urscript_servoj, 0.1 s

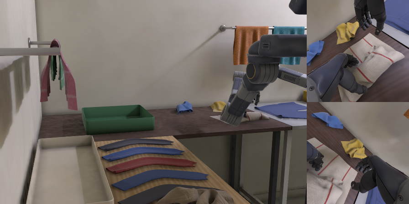R joints 24 64 -61 70 41 -68 24, 661 -109 82, 3 4 -100, 98 21 4, 41, tips 15 19 124, 21 75 125, 4 75 125, -13 75 122, -28 77 109. L joints 1 45 -32 77 20 -88 32, 567 15 33, -21 -15 -97, -98 9 19, 80, tips 15 1 125, 21 -94 126, 4 -94 125, -12 -94 122, -28 -95 107. Torso joints 475. Base. Camera -1116 980 468, 95 -25 -19, -26 -97 0
servoj([0.4116, 1.1225, -1.0653, 1.2196, 0.7168, -1.1883, 0.4249]) # right
rq_move(146) # right
set_thumb([0.015, 0.019, 0.124]) # right
set_index([0.021, 0.075, 0.125]) # right
set_middle([0.004, 0.075, 0.125]) # right
set_ring([-0.013, 0.075, 0.122]) # right
set_little([-0.028, 0.077, 0.109]) # right
servoj([0.0250, 0.7888, -0.5663, 1.3368, 0.3414, -1.5325, 0.5522]) # left
rq_move(43) # left
set_thumb([0.015, 0.001, 0.125]) # left
set_index([0.021, -0.094, 0.126]) # left
set_middle([0.004, -0.094, 0.125]) # left
set_ring([-0.012, -0.094, 0.122]) # left
set_little([-0.028, -0.095, 0.107]) # left
set_torso([0.475])
set_base([0.000, 0.000, 0.0000])

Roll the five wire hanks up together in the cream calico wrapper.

servoj([0.4018, 1.1269, -1.0663, 1.2020, 0.7157, -1.1848, 0.4206]) # right
rq_move(150) # right
set_thumb([0.015, 0.022, 0.124]) # right
set_index([0.021, 0.073, 0.125]) # right
set_ring([-0.013, 0.071, 0.122]) # right
set_little([-0.028, 0.072, 0.109]) # right
servoj([0.0246, 0.8004, -0.5658, 1.3511, 0.3372, -1.5511, 0.5546]) # left
set_ring([-0.012, -0.095, 0.122]) # left
set_little([-0.028, -0.095, 0.106]) # left
set_base([0.000, 0.000, -0.0002])
